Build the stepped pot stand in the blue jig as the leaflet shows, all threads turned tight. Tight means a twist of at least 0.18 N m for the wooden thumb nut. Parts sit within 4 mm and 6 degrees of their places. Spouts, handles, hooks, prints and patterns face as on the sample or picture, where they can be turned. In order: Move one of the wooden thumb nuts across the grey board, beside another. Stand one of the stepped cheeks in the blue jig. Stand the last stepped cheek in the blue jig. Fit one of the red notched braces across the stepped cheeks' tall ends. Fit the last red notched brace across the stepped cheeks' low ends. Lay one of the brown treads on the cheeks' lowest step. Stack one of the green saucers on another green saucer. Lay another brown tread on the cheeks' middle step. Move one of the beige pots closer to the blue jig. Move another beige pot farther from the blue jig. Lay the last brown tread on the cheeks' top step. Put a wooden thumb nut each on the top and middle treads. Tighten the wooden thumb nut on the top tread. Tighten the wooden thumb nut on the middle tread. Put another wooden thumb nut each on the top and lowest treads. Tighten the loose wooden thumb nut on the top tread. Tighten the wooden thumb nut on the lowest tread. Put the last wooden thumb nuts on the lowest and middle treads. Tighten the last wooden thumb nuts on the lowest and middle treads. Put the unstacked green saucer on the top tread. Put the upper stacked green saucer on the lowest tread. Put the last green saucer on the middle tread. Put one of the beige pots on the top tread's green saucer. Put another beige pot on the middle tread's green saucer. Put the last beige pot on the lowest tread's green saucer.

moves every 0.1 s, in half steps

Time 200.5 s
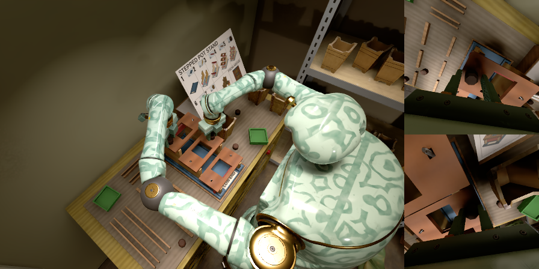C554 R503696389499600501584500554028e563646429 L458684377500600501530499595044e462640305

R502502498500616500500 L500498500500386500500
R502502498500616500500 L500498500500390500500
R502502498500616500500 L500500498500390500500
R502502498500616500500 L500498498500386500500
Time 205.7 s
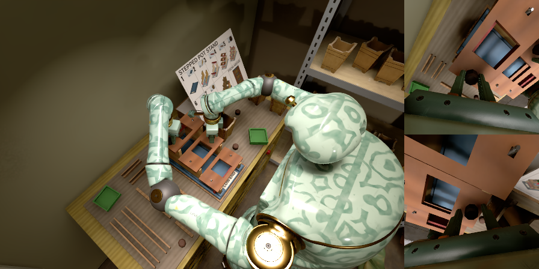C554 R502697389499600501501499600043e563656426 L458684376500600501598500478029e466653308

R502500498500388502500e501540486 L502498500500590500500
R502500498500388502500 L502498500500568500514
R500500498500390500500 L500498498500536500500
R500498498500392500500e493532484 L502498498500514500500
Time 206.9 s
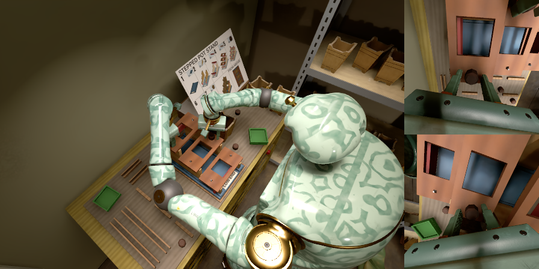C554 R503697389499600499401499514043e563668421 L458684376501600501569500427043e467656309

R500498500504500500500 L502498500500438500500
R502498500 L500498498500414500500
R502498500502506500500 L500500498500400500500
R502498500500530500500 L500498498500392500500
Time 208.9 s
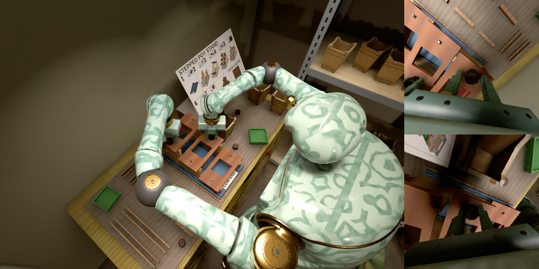C554 R502697389500600501599500486029e563641429 L458683377500600501400500510043e462628304

R500496498500612500500 L500498498500392500500
R502496498500612500500 L500498500500390500500
R502496500500612500500 L500500500500394500500
R502496500500610500500 L502500498500412500500
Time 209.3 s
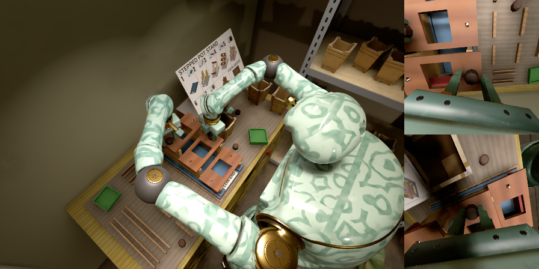C554 R503697389499600501557501418029e563634429 L458684377500600501422501437043e464623304

R502496500500612500500 L502498498500432500500
R500496498500612500500 L502498498500462500500
R500496498500612500500
R500496498500610500500
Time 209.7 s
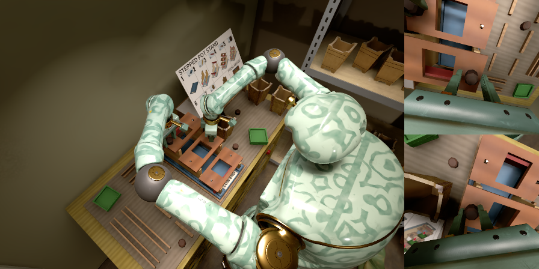C554 R503697389499600501479501402029e562626427 L458684377500600501439501420043e464620304

R502496500498612500500
R502496500498610500500
R500496498500610500500
R500496498500612500500
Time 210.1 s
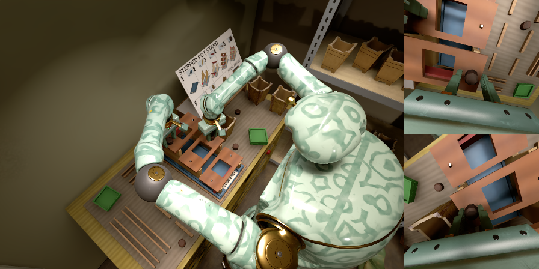C554 R503697389500600501414500448029e561619425 L458684377500600501439501421043e464620304

R500496498500612500500
R502496500500612500500
R502496498500610500500
R502496498500592500500e495474484
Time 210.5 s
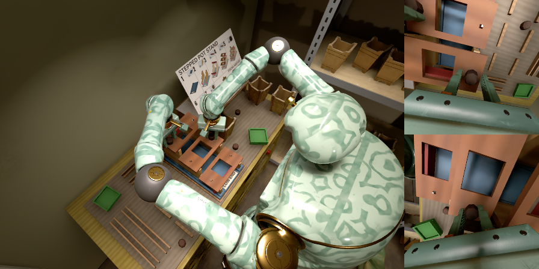C554 R503697389500600501403500525029e560611420 L458684377500600501439501421043e464621304

R500496500500568500514
R500496500500536500500
R502498498
R502500498500502500500
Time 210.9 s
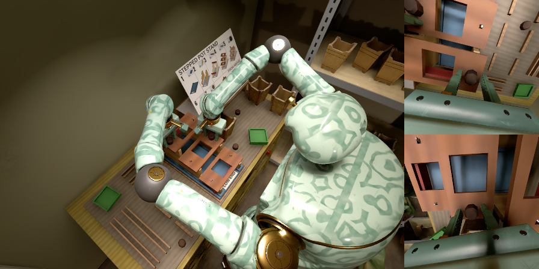C554 R503697389500600501412499547043e559608419 L458684376500600501439501421043e464620304

hold
hold
R502498500500470500500 L500498500500500500478
R500500500500438500500 L500500502
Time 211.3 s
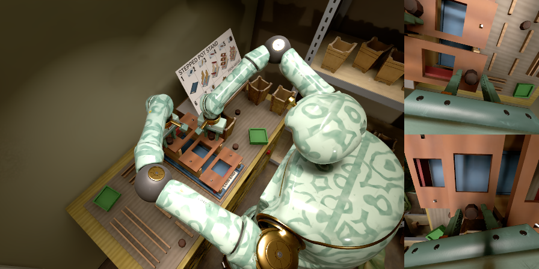C554 R503697389500600501408499540043e560609419 L458683377500600501439501421043e464620304

R500500498500412500500
R500500500500396500500 L500500502500504500500
R502500500500390500500 L500500500500530500500
R500500500500388500500 L500500500500558500500
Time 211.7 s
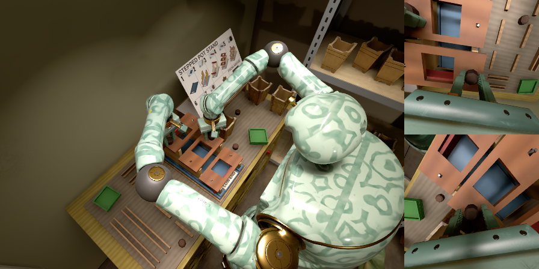C554 R503697389500600501405500470043e561616424 L458683377500600501432501426029e464621305

R500500498500390500500 L500500500500586500500e494518496
R500500500500390500500 L500500500500602500500
R502500500500390500500 L500500500500608500500
R502498500500388500500 L500500500500612500500
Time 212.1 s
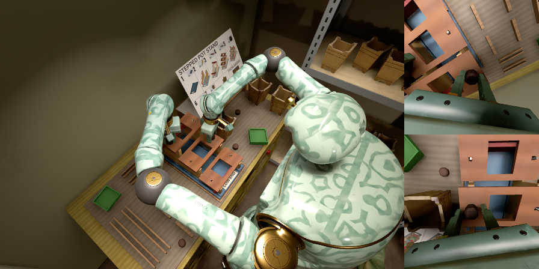C554 R503697389500600500465500406043e562624427 L458684377500600501400500497029e463626304

R500498498500388500500 L500500500500612498500
R500500498500388500500 L502500500500612498500
R500500500500390500500 L502500500500610500500
R502500500500390500500 L502500498500610500500
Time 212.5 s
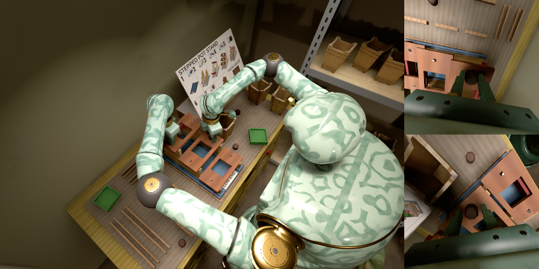C554 R502697389500600500536500407043e563632428 L458684377500600501423499563029e462633304

R502500500500388500500 L502500498500612498500
R502500498500386502500 L502500498500612498500
R500498498500390502500 L502500498500610500500
R502500498500388500500 L502500498500612500500
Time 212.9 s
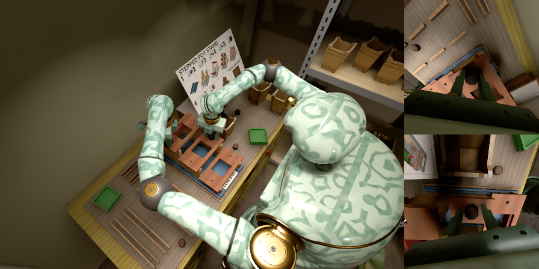C554 R502697389499600500596500472043e563639429 L458684377500600501503499600029e462639304

R500500498500388500500 L502500498500612500500
R500500500500390500500 L502500498500612500500
R502498500500390502500 L502498498500610500500
R502498498500388502500 L502498498500612500500
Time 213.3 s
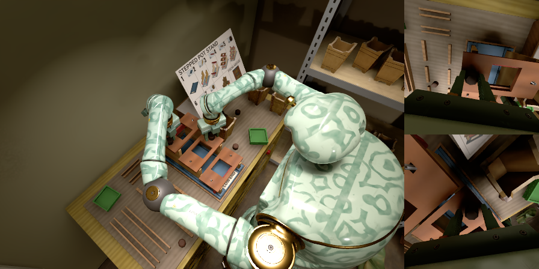C554 R502697389500600500591500542043e563645429 L458684376500600501568499573029e463645305

R502500498502388500500 L502498498500612500500
R500500498502388500500e498538492 L502498498500612500500
R500498500500388500500 L500498500500610500500
R502498500500388500500 L502498500498610500500
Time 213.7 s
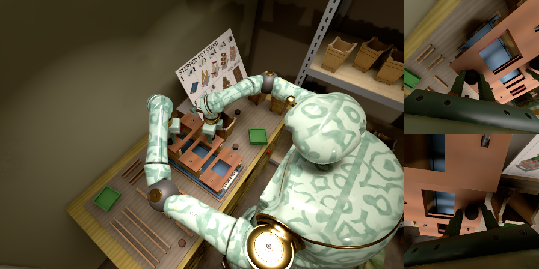C554 R502697389500600500521500598043e563653427 L458684376500600501600500490029e465651307

R502500498500390500500 L502498500500610500500
R500500498500390500500 L502498498500608500500
R500500498500390500500e499540486 L502498498500592500500
R502500500500388500500 L500498498500568500514
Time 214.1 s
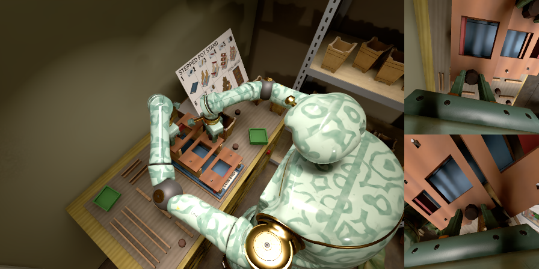C554 R502697389500600501444500583043e563660425 L458684376500600501569500428030e467656309

R502500498500390500500 L500498500500536500500
R500498498500392500500 L502500500500514500500
R500500500500408500500
R502500500500432500500
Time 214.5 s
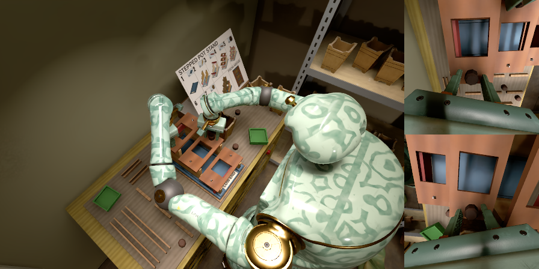C554 R502697389500600501403500525043e562666422 L458684376500600501560500420043e468657310

R502500498500462500500
L500498498
hold
hold
hold
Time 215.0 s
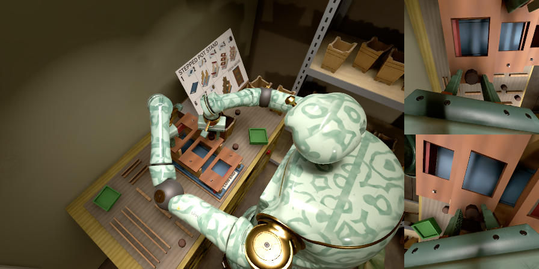C554 R502697389500600501401500514043e562667421 L458684376500600501561500420043e468657310

R502498500500500500478 L502498500500470500500
L502498500500438500500
L500498500500412500500
R500500500500506500500 L500500498500398500500
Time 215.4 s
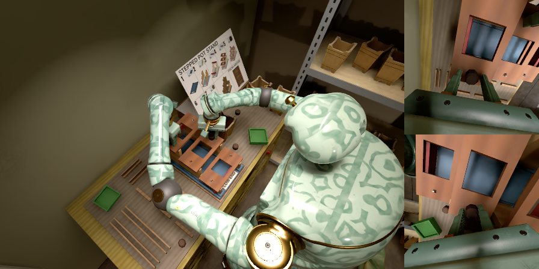C554 R503697389500600501401500514029e562667422 L458684376500600500586500449043e466653308

R500500500500530500500e502500500 L500498498500388500500
R500500500500558500500 L502498500500388500500
R500500500500584502500 L502498500500388500500
R502500500500600502500 L500500500500390500500e492480492
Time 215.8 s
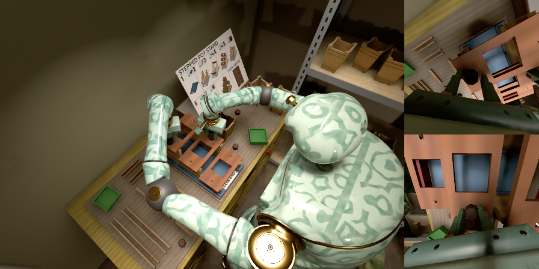C554 R503697389500600500409500542029e563665423 L458684376500600500598500518043e464647306

R502500500500608500500 L500498500502390500500
R500500500500610500500 L500498498500388500500
R500500500500610500500e501470510 L502498498500390500500
R502500500500610500500 L502498500500390500500
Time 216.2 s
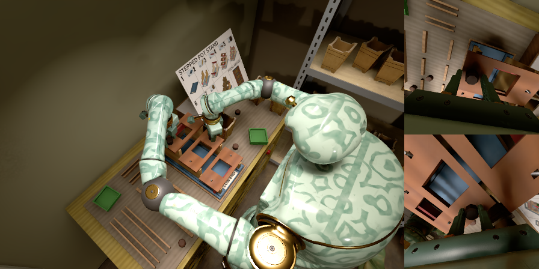C554 R502697389499600500476500597029e563658426 L458684376501600501545499589043e462642305

R502500498500610500500 L500498500500388500500
R502500498500610498500 L500498500500388500500
R502500498500610498500 L502498500500390500500
R502498498500610500500e500470506 L502498498500388500500
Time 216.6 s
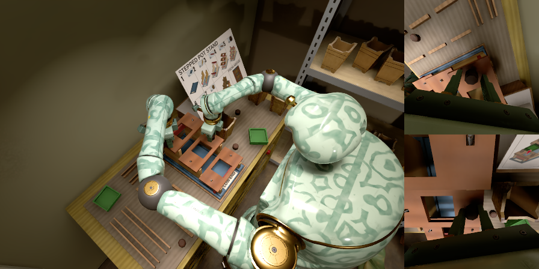C554 R502697389499600501553500585029e563650428 L458684377500600501467499594043e462636304

R502498498500610500500 L500498498500386500500
R500498498500610500500 L500498498500388500500
R500498498500612500500 L502498500500388500500
R500498498498610500500 L502498500500390500500
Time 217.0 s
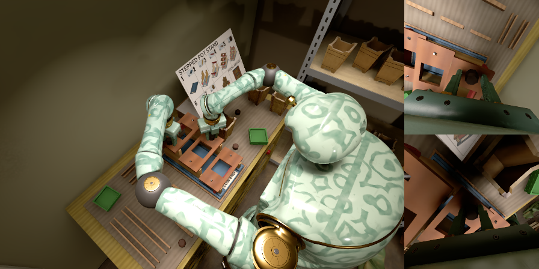C554 R502697389499600501598500520029e563643429 L458684377500600501408500539043e462630304

R500498498498610500500 L500500498500390500500
R500498498500608500500 L500498498500394500500
R500498498500610500500 L502498498500408500500
R502498498500610500500 L500498500500432500500
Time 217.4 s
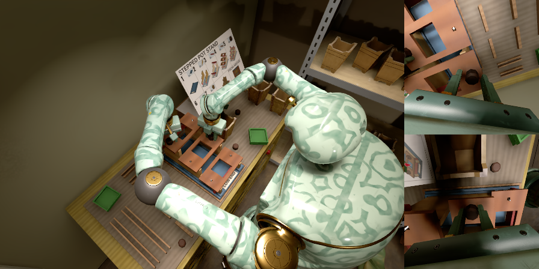C554 R502697389499600501582501443029e563636429 L458684377500600501406500465043e463624304

R502498500500610500500 L502500500500462500500
R502498500498610500500e500474498
R500498500498610500500
R500498498500612498500
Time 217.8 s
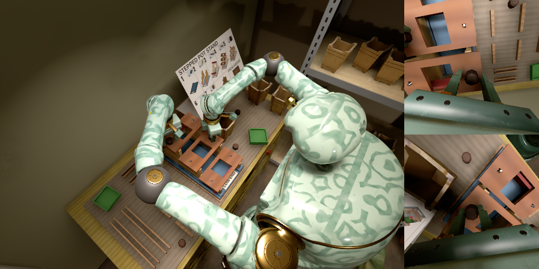C554 R503697389499600501516501401029e563630428 L458684377500600501413500450043e464623304

R500498498500610498500
R500498500500608500500
R500498500498610500500
R500498500498612500500
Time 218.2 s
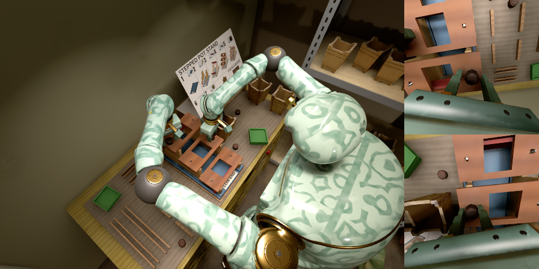C554 R503697389500600501440500420029e562622426 L458684377500600501413500450043e464623304

R500498500500612500500
R500498498500612500500
R500498500500612500500
R500498498500608500500
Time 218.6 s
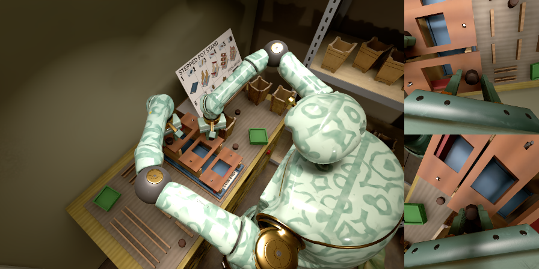C554 R503697389500600500402500478029e561615423 L458684377500600501413500450043e464623304

R502498500500590500500
R502498500500568500500
R502498500500540500500
R500498500502516500514
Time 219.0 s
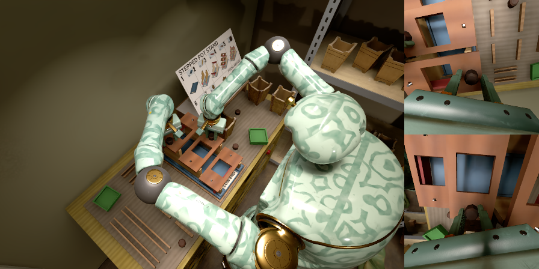C554 R503698389500600500407500536029e560610420 L458684377500600501413501450043e464623304

hold
hold
R502500498
hold
hold
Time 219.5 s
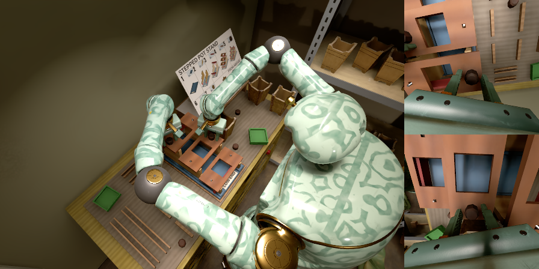C554 R503697389500600501408499539043e559609419 L458684377500600501413500450043e464623304

hold
R500486500 L500498500500500500478
R502470500500498500500 L502498502
R508452508500488500500
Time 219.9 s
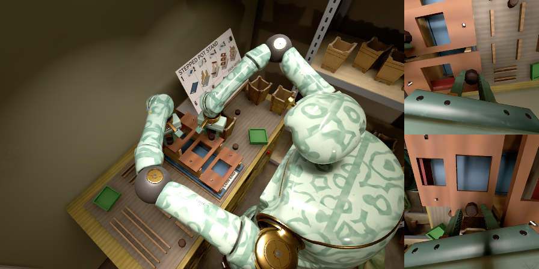C554 R503693389500600501407499538043e560608419 L458684377500600501413500450029e464623304

R515444517500476500500 L502498500500504498500
R525456529498460500500 L502498500500528498500
R534476540500444498500 L502498500500558500500
R538490546500436498500 L502498500502584500490
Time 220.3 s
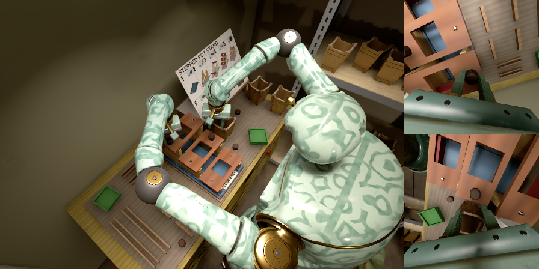C554 R508686396500600501400500505043e569606424 L458684377500600500403500477029e463625305

R538494548500434500500 L502498500502600498500
R538496548500436500500 L502498500500606498500
R540496548500434500500 L502498500500610500500e498522500
R538496546500436500500 L502498500500608498500
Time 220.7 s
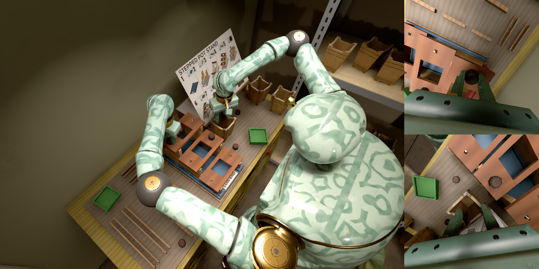C554 R516685407499600500409499459043e580612432 L458684377500600501414500552029e462631304

R538496546500436500500 L502498498500608498500
R538498546502434498500 L500498498500610498500
R538498546502436500500 L500498498500608500500
R538496546500436500500 L502498498500610500500
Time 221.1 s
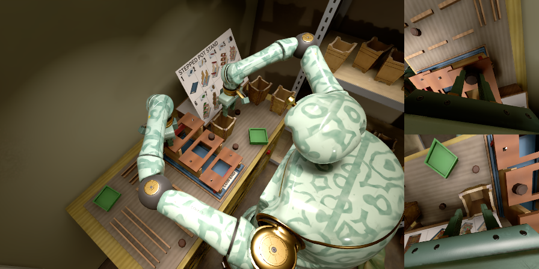C554 R524684417499600500438500422043e591618437 L458684377500600501477500597029e462637305

R538496544500440500500 L502498498500608500500
R534498540500450498500 L502498498500608500500
R530498536500462498500 L500498498500608500500
R521496525500478500500 L500498498500608500500
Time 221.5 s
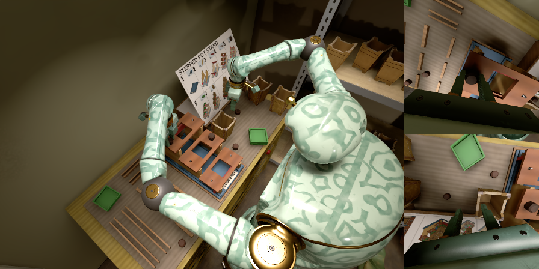C554 R531684425500600500467500405043e601622440 L458684377500600500553500585029e463642305

R511498513 L502498498500610500500
R504498504 L502498498500610500500
L500498498500610500500
L500498500500608500500
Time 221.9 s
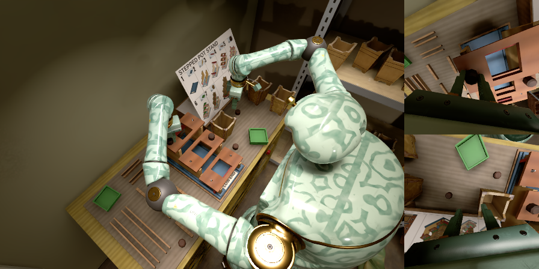C554 R531684426500600500469500405043e603623440 L458684376500600500595500530029e464648306

L502498500500610500500
L502498498500606500500
L502498498500604500500
L502498498500590500500
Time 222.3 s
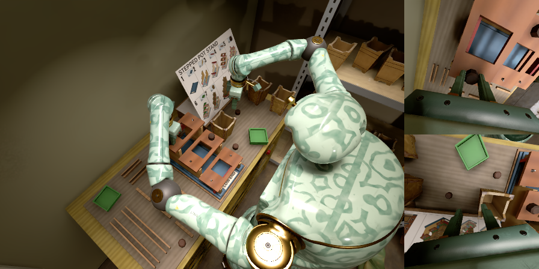C554 R531684426500600500469500405043e603623440 L458684376500600501585500447029e466653308

L502498500500568500500
L502498500500540500500
L502498500500518500514
hold
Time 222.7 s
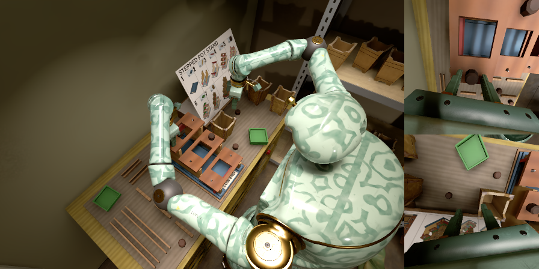C554 R531684426500600500469500405043e602623440 L458684377500600501570501429043e467655309

hold
L500500498
hold
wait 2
R502500492 L502486498
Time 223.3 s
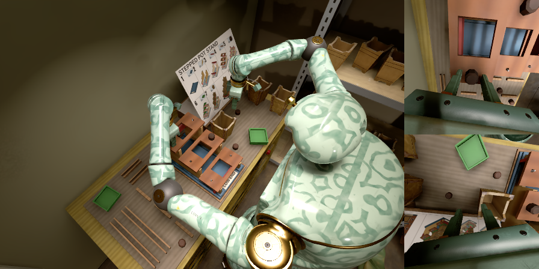C554 R531684426500600500469500405043e602623440 L458684376500600501569500428043e467655309

R503504480500500500497 L502472498500498500500
R504510454502504500500 L502452492500492500500
R506516428502508502500 L501446480500484500500
R506526412502512502500 L504468456500458500500
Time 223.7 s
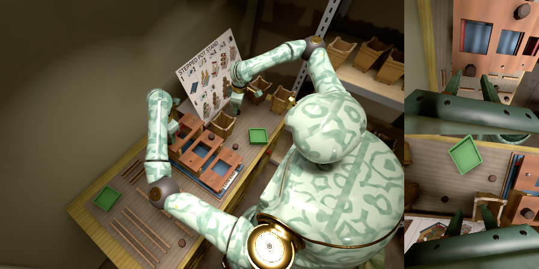C554 R532686420500600501467501406040e601622440 L459677376500600501572501431043e464648307

R507538406502512502500 L507502436500432500497
R504554412500512504500 L508530428500418498500
R504568424500514504500 L507540432500416498500e472512422
R505582444500514504500 L509544436500416498500e479516431
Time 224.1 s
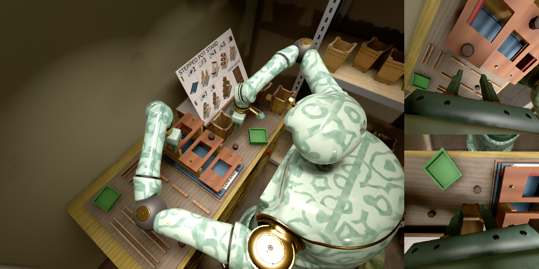C554 R533697399497600502457501410040e592625439 L460679361500600501598501480040e457647292

R504588460500512504500 L509548436500416498500
R503578476500508502500 L507548438500416498500
R503562488500506502500 L509548438498416498500
R500536498 L509546440498416500500
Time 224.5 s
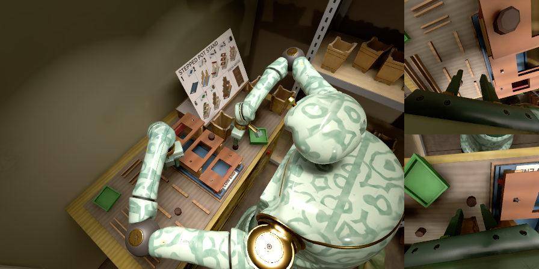C554 R533714393496600503451500413040e586634439 L461690348500600501591499541040e454649277

R500516500 L509544440500418500500
R502506500 L507546438500418500500
L507546438500418498500
L507546438500416500500
